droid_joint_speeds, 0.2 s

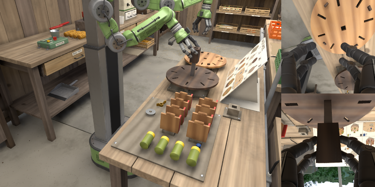R joints -48 -18 28 107 116 102 99, 463 25 1014, 71 0 -71, 1 100 0, 38, tips 18 -26 147, 18 28 147, -18 28 146, -18 -26 146. L joints 40 -13 82 40 116 157 -126, 401 443 1026, -5 -13 -99, 94 -35 0, 50, tips 18 33 147, 18 -33 147, -18 -33 147, -18 33 147. Torso joints 813. Base. Camera 680 -1100 1414, -37 77 -52, 90 44 1

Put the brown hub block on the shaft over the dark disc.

[0.00, 0.02, -0.19, -0.10, 0.11, -0.29, 0.26, 0.82, 0.000, 0.000, 0.000, 0.000, 0.000, 0.000, 0.000, 0.000, 0.000, 0.000, 0.000, 0.000, 0.00, 0.00, 0.00, 0.00, 0.00, 0.00, 0.00, 0.60, 0.000, 0.000, 0.000, 0.000, 0.000, 0.000, 0.000, 0.000, 0.000, 0.000, 0.000, 0.000, 0.000, 0.000, 0.000, 0.00]
